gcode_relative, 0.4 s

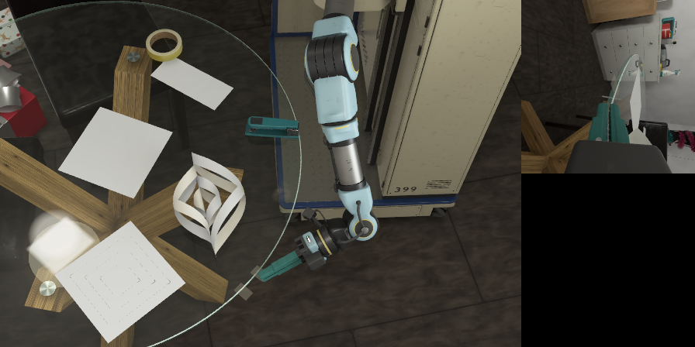R 890 -368 757, 34 -88 -33, -4 -37 93, 2. Camera 1550 -395 2256, -53 2 -85, 4 100 0

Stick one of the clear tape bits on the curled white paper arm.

G91 G1 X-1.8 Y-2.0 Z5.8 A0.0 B0.0 C0.0 S0.0
